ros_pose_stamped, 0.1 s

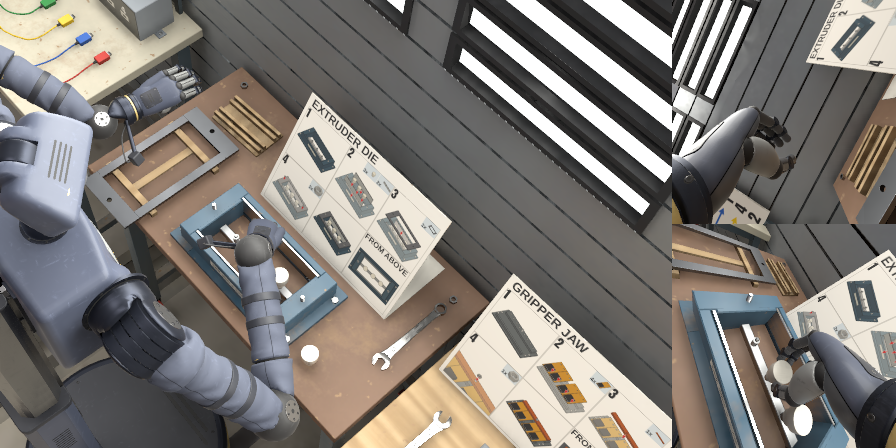R 426 -36 922, -1 0 -100, 76 65 0, 31, tips 15 24 124, 24 70 126, 6 69 125, -9 41 58, -21 40 53. L 518 317 1053, 79 21 -58, -60 43 -67, 20, tips 15 -29 124, 21 -64 125, 4 -64 125, -12 -65 121, -28 -66 109. Base. Camera -118 -780 2677, 36 34 -87, 76 -65 6
right_pose: {position: {x: 0.4261, y: -0.0365, z: 0.9224}, orientation: {x: -0.419, y: -0.908, z: -0.001, w: 0.003}}
right_gripper: {position: 0.0307}
right_thumb: {thumb_x: 0.0147, thumb_y: 0.0238, thumb_z: 0.1240}
right_index: {index_x: 0.0238, index_y: 0.0696, index_z: 0.1256}
right_middle: {middle_x: 0.0059, middle_y: 0.0694, middle_z: 0.1253}
right_ring: {ring_x: -0.0094, ring_y: 0.0407, ring_z: 0.0576}
right_little: {little_x: -0.0211, little_y: 0.0397, little_z: 0.0528}
left_pose: {position: {x: 0.5181, y: 0.3169, z: 1.0529}, orientation: {x: -0.508, y: 0.728, z: -0.157, w: 0.433}}
left_gripper: {position: 0.0202}
left_thumb: {thumb_x: 0.0150, thumb_y: -0.0291, thumb_z: 0.1243}
left_index: {index_x: 0.0208, index_y: -0.0643, index_z: 0.1253}
left_middle: {middle_x: 0.0038, middle_y: -0.0642, middle_z: 0.1250}
left_ring: {ring_x: -0.0123, ring_y: -0.0649, ring_z: 0.1213}
left_little: {little_x: -0.0281, little_y: -0.0664, little_z: 0.1094}
base: {forward: 0.0000, left: 0.0000, turn_left: 0.000}

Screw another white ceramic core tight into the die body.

right_pose: {position: {x: 0.4267, y: -0.0363, z: 0.9229}, orientation: {x: -0.629, y: -0.777, z: 0.001, w: -0.004}}
right_gripper: {position: 0.0162}
right_thumb: {thumb_x: 0.0175, thumb_y: 0.0369, thumb_z: 0.1210}
right_index: {index_x: 0.0228, index_y: 0.0624, index_z: 0.1241}
right_middle: {middle_x: 0.0057, middle_y: 0.0622, middle_z: 0.1230}
right_ring: {ring_x: -0.0105, ring_y: 0.0415, ring_z: 0.0568}
right_little: {little_x: -0.0211, little_y: 0.0407, little_z: 0.0519}
left_pose: {position: {x: 0.5179, y: 0.3167, z: 1.0528}, orientation: {x: -0.508, y: 0.727, z: -0.157, w: 0.433}}
left_gripper: {position: 0.0198}
left_thumb: {thumb_x: 0.0151, thumb_y: -0.0291, thumb_z: 0.1243}
left_ring: {ring_x: -0.0124, ring_y: -0.0645, ring_z: 0.1214}
left_little: {little_x: -0.0280, little_y: -0.0665, little_z: 0.1094}
base: {forward: 0.0000, left: -0.0001, turn_left: 0.000}
